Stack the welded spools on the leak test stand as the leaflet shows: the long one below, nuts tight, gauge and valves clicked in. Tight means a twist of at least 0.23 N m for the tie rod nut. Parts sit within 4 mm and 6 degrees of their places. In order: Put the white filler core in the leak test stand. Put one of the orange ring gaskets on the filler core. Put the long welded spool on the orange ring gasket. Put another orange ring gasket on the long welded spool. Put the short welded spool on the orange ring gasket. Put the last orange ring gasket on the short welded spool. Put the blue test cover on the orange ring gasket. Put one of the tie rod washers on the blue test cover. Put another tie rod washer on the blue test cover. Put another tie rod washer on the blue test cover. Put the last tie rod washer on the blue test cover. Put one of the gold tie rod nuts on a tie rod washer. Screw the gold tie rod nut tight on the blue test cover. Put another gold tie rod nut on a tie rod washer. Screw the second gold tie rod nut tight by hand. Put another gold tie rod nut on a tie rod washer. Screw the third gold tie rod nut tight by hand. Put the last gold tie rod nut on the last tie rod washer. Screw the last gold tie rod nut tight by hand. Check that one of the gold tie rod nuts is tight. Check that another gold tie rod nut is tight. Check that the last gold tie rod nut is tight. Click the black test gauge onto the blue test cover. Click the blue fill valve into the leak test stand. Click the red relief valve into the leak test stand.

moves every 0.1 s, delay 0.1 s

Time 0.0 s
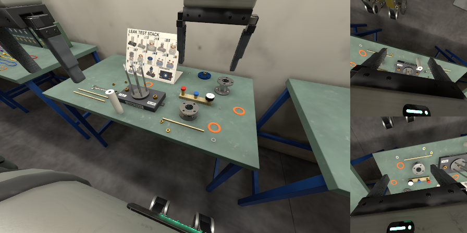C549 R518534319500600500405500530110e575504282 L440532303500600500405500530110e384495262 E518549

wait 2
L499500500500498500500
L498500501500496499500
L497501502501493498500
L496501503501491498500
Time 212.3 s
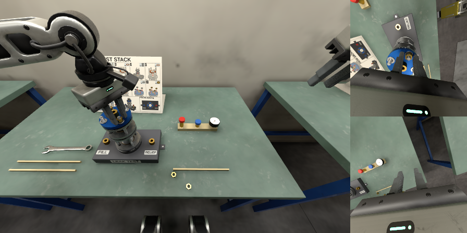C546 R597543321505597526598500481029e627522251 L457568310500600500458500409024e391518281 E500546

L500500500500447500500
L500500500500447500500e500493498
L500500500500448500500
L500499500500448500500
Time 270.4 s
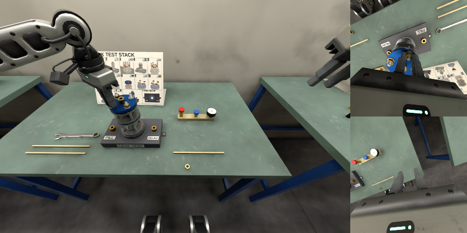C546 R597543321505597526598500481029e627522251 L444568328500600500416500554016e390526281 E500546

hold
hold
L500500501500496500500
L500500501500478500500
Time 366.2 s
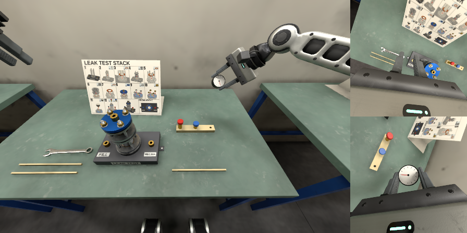C546 R541563358445577532440437549048e612527281 L402531326492592539598500521026e374519252 E500546

R480486487528461484500e497496503
R478486486528461483500e496495504
R476487486528461483500e494495506
R474487486527461484500e493496507
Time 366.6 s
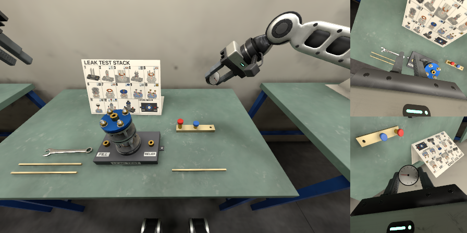C546 R533557353445577532417449478048e611526282 L402531326492592539598500521026e374519252 E500546

R473489486527461484500e492497508
R471490485528461484500e490494509
R470490485528462484500
R469491484527462484500
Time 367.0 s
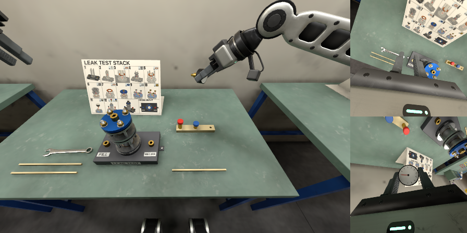C546 R521552346445577532441491420048e607523285 L402531326492592539598500521026e374519252 E500546

R468491485527461484500
R468493485528461484500
R468494485528461484500e482491512
R467495484528461484500e480490512
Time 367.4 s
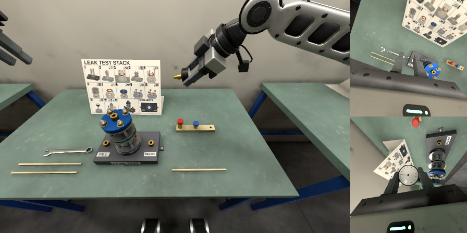C546 R507548339445577532499538407048e601521291 L402531326492592539598500521026e375519252 E500546

R466495485528461484500e477491513
R466497485528462484500e477491512
R467498486528462484500
R467499486527461484500
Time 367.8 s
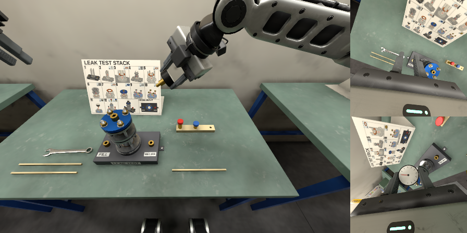C546 R490547332445577533563564457048e588516298 L402531326492592539598500521026e374519252 E500546

R467500487527461484500
R468501488528461484500
R469503489528461484500e474490506
R469504489527462485500
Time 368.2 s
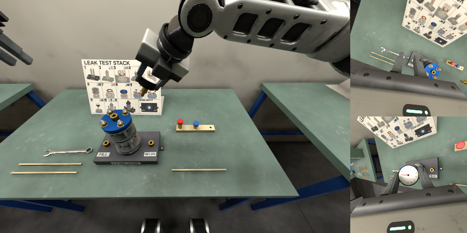C546 R475547326445577532583548528048e576513301 L402531326492592539598500521026e374519252 E500546

R470504489526464486500
R472506490524467487500
R474507491519474489500
R475508493513482493500
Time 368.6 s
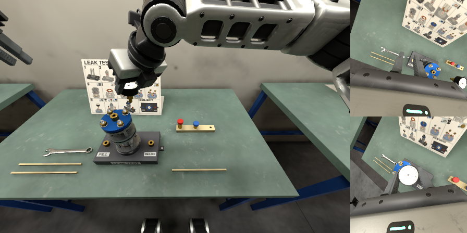C546 R464549322444577532564515576048e567511303 L402531326492592539598500521026e375519252 E500546

R478509494507490496500
R482510495503496499500
R485509496501499500500
R487508497
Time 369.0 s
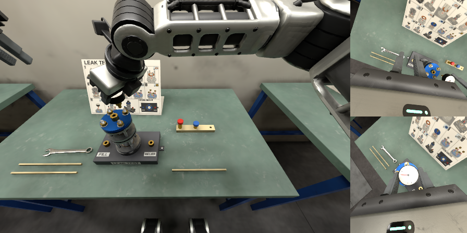C546 R454553319444577532549500587048e557512304 L402531326492592539598500521026e375519252 E500546

R490507498
R492506499
R494505499
R495505499
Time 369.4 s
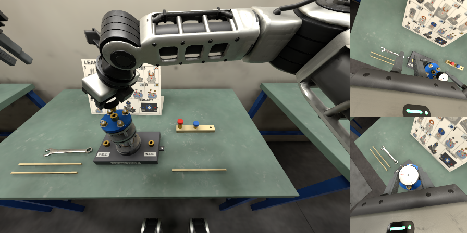C546 R449556318444576532549500587048e552513304 L402531326492592539598500521026e375519252 E500546

R497503500
R499502500
hold
hold
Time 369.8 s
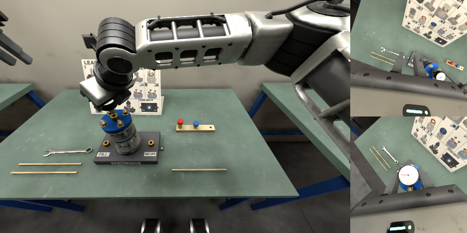C546 R448558318444576532550500587048e550514304 L402531326492592539598500521026e375519252 E500546

hold
R500499500
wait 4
R500500500
R500502500
R499504500
R499504499500499499500
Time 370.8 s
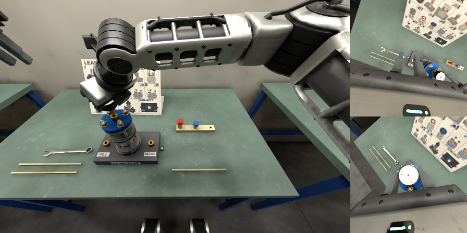C546 R447558318444576532550500587048e550514304 L402531326492592539598500521026e375519252 E500546

R500504499
R500505500500500500500
R500506500e500499500
R500505500
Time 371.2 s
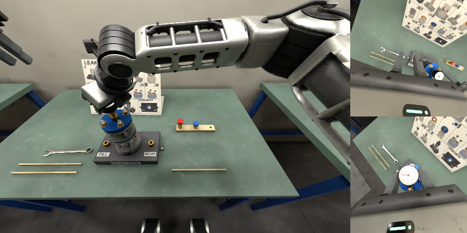C546 R447561317444577531549500587048e550515304 L402531326492592539598500521026e374519252 E500546

R500505500
R500505500
R500505500
R501504500
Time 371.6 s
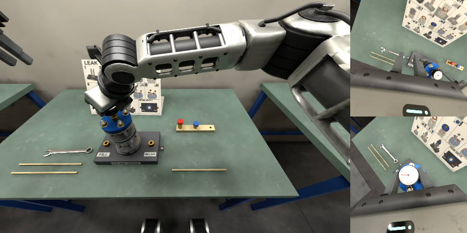C546 R447563317444577531549500587048e550516305 L402531326492592539598500521026e374519252 E500546

R501505500
hold
hold
R500500500500500500500
hold
